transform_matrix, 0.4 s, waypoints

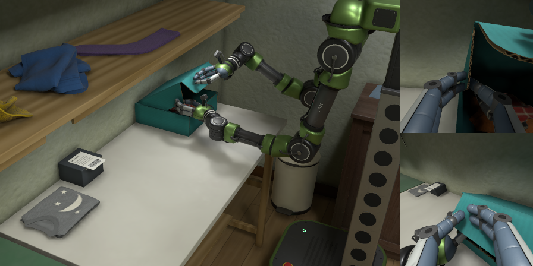R 649 70 239, 74 56 -37, 60 -80 0, 5, tips 0 -11 146, 12 10 146, -12 12 148. L 708 123 146, 99 -6 11, -6 -100 1, 0, tips 0 8 145, 12 -7 146, -12 -7 147. Base. Camera -144 1739 1040, 37 -79 -49, -90 -44 3
right matrix: 0.298 0.605 0.738 0.649 0.227 -0.796 0.561 0.070 0.927 0.001 -0.375 0.239; gripper: 0.005; thumb: 0.000 -0.011 0.146; index: 0.012 0.010 0.146; middle: -0.012 0.012 0.148
left matrix: -0.109 -0.059 0.992 0.708 0.017 -0.998 -0.058 0.123 0.994 0.010 0.110 0.146; gripper: 0.000; thumb: 0.000 0.008 0.145; index: 0.012 -0.007 0.146; middle: -0.012 -0.007 0.147
base: 0.000 0.000 0.000

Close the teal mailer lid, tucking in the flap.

right matrix: 0.299 0.601 0.741 0.665 0.225 -0.799 0.558 0.035 0.927 0.001 -0.374 0.264; index: 0.012 0.010 0.147; middle: -0.012 0.011 0.147
left matrix: -0.105 -0.060 0.993 0.708 0.018 -0.998 -0.058 0.123 0.994 0.012 0.106 0.145; thumb: 0.000 -0.007 0.139; index: 0.012 0.001 0.144; middle: -0.012 0.013 0.136
